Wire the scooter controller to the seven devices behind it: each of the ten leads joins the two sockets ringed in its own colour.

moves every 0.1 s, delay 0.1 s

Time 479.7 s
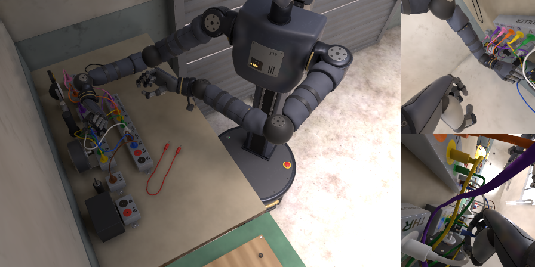C556 R397778436473535410595495470001t517534606i518556608m507545563r490543556l478542551e448766531 L445733455415487449552500414011t517472606i518434608m507456574r490460566l479461560e559727408

hold
hold
R500506500500500499500
R500512499500500498500
R501514499500500498500
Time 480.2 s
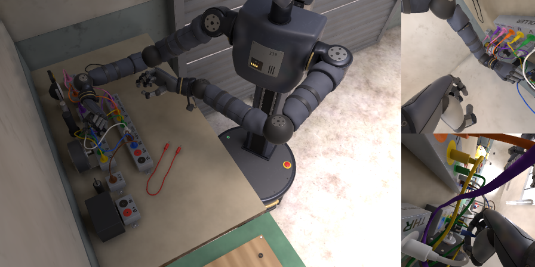C556 R397779436474536410595494470001t517534606i518556608m507545563r490543556l478542551e448766530 L445733455415487449552500414011t517472606i518434608m507456574r490460566l479461560e559727408

R501514500500501498500
R500514501499501497500
R500513500
R501510500500500499500
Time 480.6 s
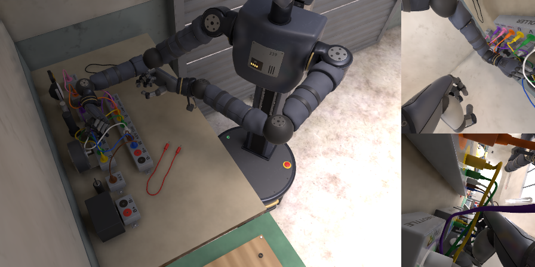C556 R397785436474536410595491469001t517534606i518556608m507545563r490543556l478542551e449768529 L445733455415487449552500414011t517472606i518434608m507456574r490460566l479461560e559727408

R501506500
R500505501
R500504500
R500504500
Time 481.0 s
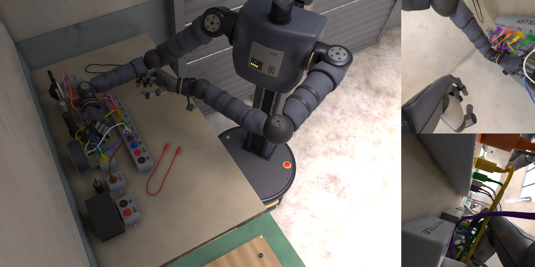C556 R397788436475536410595490469001t517534606i518556608m507545563r490543556l478542551e450768528 L445733455415487449552500414011t517472606i518434608m507456574r490460566l479461560e559727408

R499504500
R499505500
R499505501
R499505501
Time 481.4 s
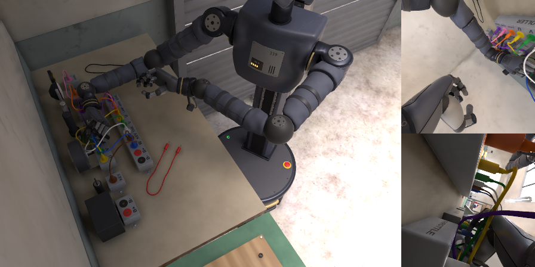C556 R397789436475536410595490469001t517535606i518556608m507545563r490543556l478542551e450768527 L445733455415487449552500414011t517472606i518434608m507456574r490460566l479461560e559727408

hold
hold
hold
R500502500
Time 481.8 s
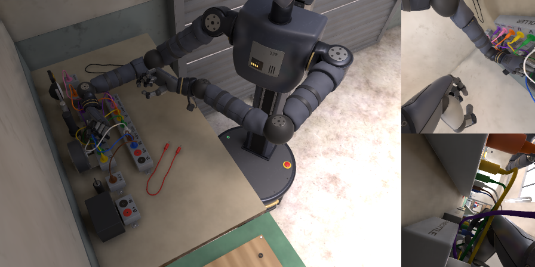C556 R397789436475536410595490469001t516535606i518556608m507545563r490543556l478542551e450768527 L445733455415487449552500414011t517472606i518434608m507456574r490460566l479461560e559727408

R500499499
R500496499
R500492500
R501489500
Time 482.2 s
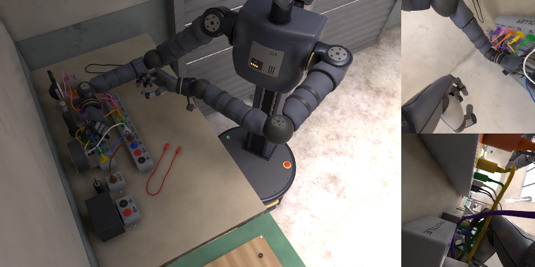C556 R397788436475537410595490469001t517534606i518556608m507545563r490543556l478542551e450768528 L445733455415487449552500414011t517472606i518434608m507456574r490460566l479461560e559727408

R501488500
R500490500
R500493500
R500496500
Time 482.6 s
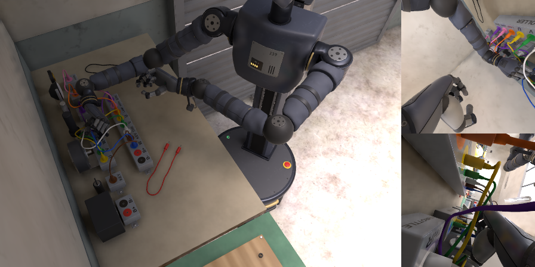C556 R397783436475536410595490469001t517534606i518556608m507545563r490543556l478542551e449768529 L445733455415487449552500414011t517472606i518434608m507456574r490460566l479461560e559727408

hold
hold
hold
hold
R500507500
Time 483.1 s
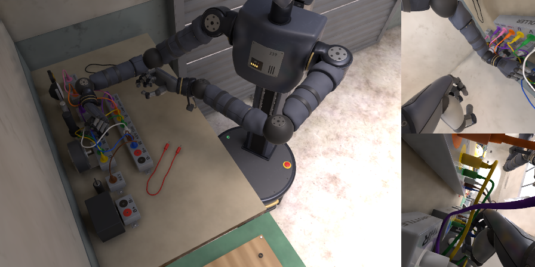C556 R397783436475536410595490469001t517534606i518556608m507545563r490543556l478542551e449767529 L445733455415487449552500414011t517472606i518434608m507456574r490460566l479461560e559727408

R500514499
R500512499
R500507500
R500505500
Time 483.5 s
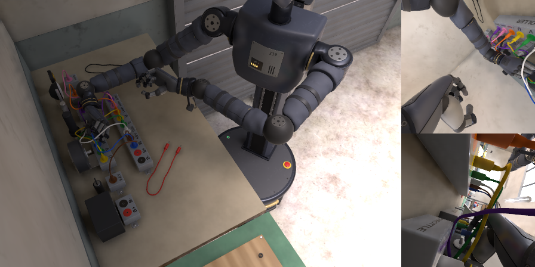C556 R397787435475536410595490469001t517534606i518556608m507545563r490543556l478542551e450768527 L445733455415487449552500414011t517472606i518434608m507456574r490460566l479461560e559727408

R500504500
R500504500
R500504500
R499505501499500500500
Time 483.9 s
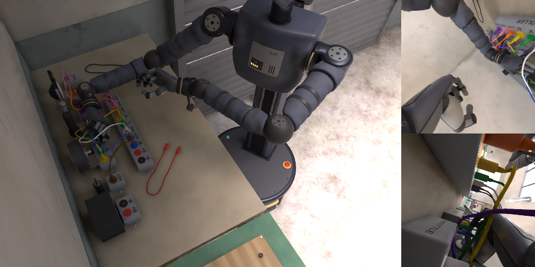C556 R397788436475536410595490469001t517534606i518556608m507545563r490543556l478542551e450768527 L445733455415487449552500414011t517472606i518434608m507456574r490460566l479461560e559727408

R499505501
hold
R499504500
hold
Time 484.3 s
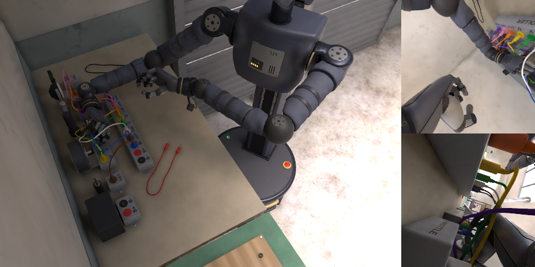C556 R397789436475535410595490469001t517535606i518556608m507545563r490543556l478542551e450769527 L445733455415487449552500414011t517472606i518434608m507456574r490460566l479461560e559727408

R499504500
hold
Rt502512495i503487493m500500501r500500501
R499505500t504521487i505479485m500500502r500499502l500500501
R499507500t505530478i507472476r500499501
R498509499i507472475m499500500
R497510499m500500499r500501499l500500499
